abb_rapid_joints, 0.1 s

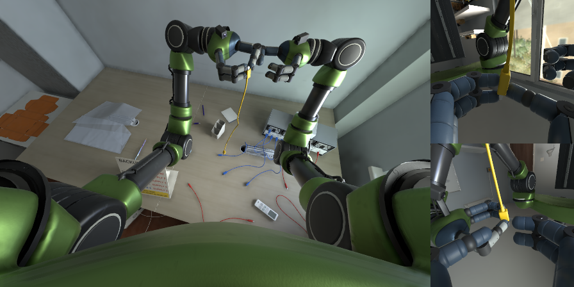R joints 17 36 117 98 -94 -115, 462 -138 1534, -52 85 2, -85 -52 2, 25, tips 0 -22 130, 12 20 131, -12 21 131. L joints -15 43 105 97 -88 -133, 422 -96 1551, -86 -52 -3, 50 -84 19, 5, tips 0 12 129, 12 -11 130, -12 -9 130. Torso joints 788. Base. Head 0 62. Camera 116 -18 1775, 46 1 -89, 0 -100 -1
T_ROB_R: MoveAbsJ [17.1,36.5,117.0,97.5,-94.5,-115.3], vmax, fine, tool0;
T_ROB_R: g_MoveTo 24.9;
T_ROB_R: Set_thumb [0.0,-21.5,129.5];
T_ROB_R: Set_index [11.5,20.2,130.5];
T_ROB_R: Set_middle [-11.5,20.8,130.9];
T_ROB_L: MoveAbsJ [-14.7,42.6,105.3,97.2,-87.6,-132.5], vmax, fine, tool0;
T_ROB_L: g_MoveTo 4.9;
T_ROB_L: Set_thumb [0.0,12.0,128.7];
T_ROB_L: Set_index [11.5,-10.5,130.1];
T_ROB_L: Set_middle [-11.5,-9.4,129.6];
Set_torso [788.2];
Set_base [0.0,0.0,0.0];
Set_head [0.0,61.9];

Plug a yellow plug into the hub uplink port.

T_ROB_R: MoveAbsJ [17.2,36.4,117.2,97.6,-94.5,-115.2], vmax, fine, tool0;
T_ROB_R: Set_thumb [0.0,-21.2,129.4];
T_ROB_R: Set_index [11.5,20.3,130.5];
T_ROB_L: MoveAbsJ [-14.8,42.6,105.4,97.1,-87.6,-132.4], vmax, fine, tool0;
T_ROB_L: g_MoveTo 0.0;
T_ROB_L: Set_thumb [0.0,7.0,126.2];
T_ROB_L: Set_index [11.5,-4.8,127.2];
T_ROB_L: Set_middle [-11.5,-5.4,127.5];
Set_head [-0.1,61.9];
